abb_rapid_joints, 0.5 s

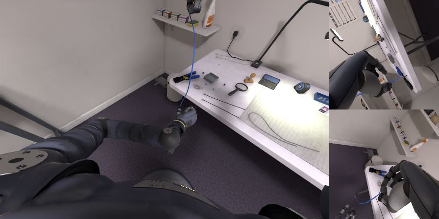R joints 117 15 -67 88 83 -101 58, 489 19 1229, 0 0 -100, 96 27 0, 0, tips 18 38 106, 19 52 109, 7 44 67, -10 41 61, -21 40 55. L joints 40 21 -82 128 -20 -83 -14, 452 -15 861, 88 30 -36, -28 95 12, 11, tips 15 -28 125, 16 -65 125, 6 -44 74, -10 -40 66, -21 -39 60. Torso joints 616. Base. Head 12 54. Camera 121 14 1317, 57 12 -81, 20 -98 0
T_ROB_R: MoveAbsJ [117.0,14.7,-67.1,87.5,83.4,-101.2,58.0], vmax, fine, tool0;
T_ROB_R: g_MoveTo 0.0;
T_ROB_R: Set_thumb [17.8,38.2,106.5];
T_ROB_R: Set_index [19.5,52.3,108.5];
T_ROB_R: Set_middle [6.8,44.4,67.4];
T_ROB_R: Set_ring [-9.8,41.4,60.6];
T_ROB_R: Set_little [-21.4,40.4,55.0];
T_ROB_L: MoveAbsJ [40.4,21.3,-81.5,128.4,-19.7,-83.3,-14.0], vmax, fine, tool0;
T_ROB_L: g_MoveTo 10.8;
T_ROB_L: Set_thumb [15.1,-28.4,124.6];
T_ROB_L: Set_index [15.6,-64.9,125.5];
T_ROB_L: Set_middle [6.5,-43.6,74.2];
T_ROB_L: Set_ring [-9.7,-40.4,66.3];
T_ROB_L: Set_little [-21.3,-39.2,60.0];
Set_torso [615.7];
Set_base [0.0,0.0,0.0];
Set_head [11.6,54.5];

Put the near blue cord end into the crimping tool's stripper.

T_ROB_R: Set_thumb [18.7,41.9,104.2];
T_ROB_R: Set_index [19.5,48.9,106.5];
T_ROB_R: Set_middle [6.9,44.2,67.0];
T_ROB_R: Set_little [-20.9,40.4,54.7];
T_ROB_L: MoveAbsJ [40.7,26.9,-80.5,121.4,-22.0,-67.0,-9.0], vmax, fine, tool0;
T_ROB_L: g_MoveTo 10.9;
T_ROB_L: Set_thumb [15.3,-28.4,124.7];
T_ROB_L: Set_index [15.5,-65.3,125.5];
T_ROB_L: Set_middle [6.4,-43.6,73.6];
T_ROB_L: Set_ring [-9.7,-40.4,66.4];
T_ROB_L: Set_little [-21.0,-39.2,59.9];
Set_head [11.7,54.5];
